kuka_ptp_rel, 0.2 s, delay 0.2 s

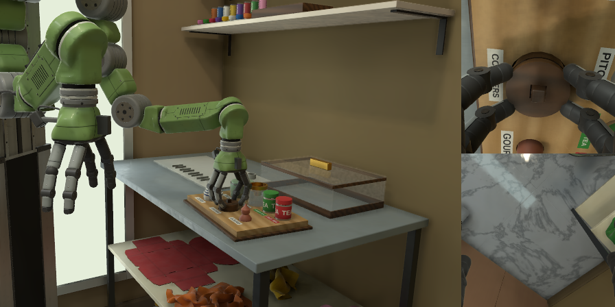R joints 36 -41 73 85 110 159 -16, 323 -373 209, 0 0 -100, 0 100 0, 126, tips 18 -74 147, 18 74 147, -18 74 147, -18 -74 147. L joints -6 1 18 79 138 122 6, 481 159 48, 0 0 -100, 74 67 0, 41, tips 19 28 147, 18 -29 146, -18 -29 146, -18 29 146. Torso joints 840. Base. Camera 706 -1048 429, -18 96 -19, 98 19 3

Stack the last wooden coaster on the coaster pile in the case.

L: GRIP(46.9)
L: SET_thumb({thumb_x 0.1, thumb_y 2.4, thumb_z 0.1})
L: SET_index({index_x 0.0, index_y -3.4, index_z 0.3})
L: SET_middle({middle_x 0.0, middle_y -3.3, middle_z 0.2})
L: SET_ring({ring_x 0.0, ring_y 2.5, ring_z 0.2})
